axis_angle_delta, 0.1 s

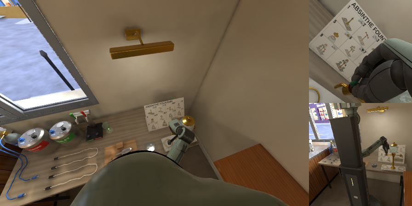R 393 -278 276, 3 -17 -98, 100 -1 3, 3, tips 19 44 148, 30 66 150, 8 66 149, -13 52 67. Base. Head -18 50. Camera 103 -24 1042, 61 -20 -77, -31 -95 0

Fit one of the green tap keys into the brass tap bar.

position: 0.0 0.0 -0.5; rotation: 0.84 0.54 0.03 0.1; gripper: 0.0; thumb: 0.3 2.4 -1.0; index: -0.2 -1.3 -0.5; middle: -0.1 -1.2 -0.6; ring: 0.0 0.0 0.0
base: 0.0 0.0 0.0
head: -0.1 0.1
